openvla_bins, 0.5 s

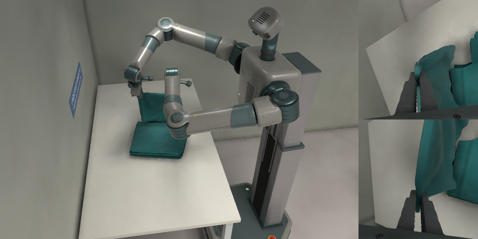R -222 -144 1804, 5 33 94, -6 94 -32, 10. L -23 -135 1792, 5 33 94, -6 94 -33, 8. Base. Camera 2007, -1 -80 -60

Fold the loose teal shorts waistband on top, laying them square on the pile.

127 153 124 128 128 128 12 127 154 123 129 128 127 9 128 128 128
